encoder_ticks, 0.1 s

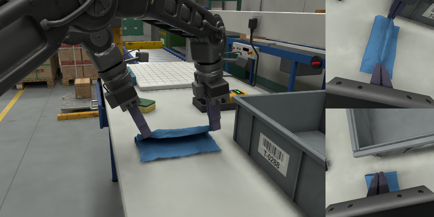R joints 6 47 -25 54 -2 59 37, 673 -456 58, 22 -11 -97, -83 -54 -13, 2. L joints -42 68 -1 52 -9 50 -12, 572 -293 60, 22 -34 -91, -84 -54 0, 2. Torso joints 520. Camera -27 -534 359, 89 29 -35, 31 -95 0
2117,2587,1766,2667,2025,2715,2465,2,1565,2827,2033,2641,1944,2614,1912,2,520

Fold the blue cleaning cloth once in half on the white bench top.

2115,2592,1756,2687,2009,2714,2458,0,1549,2821,2026,2689,1941,2575,1937,0,520
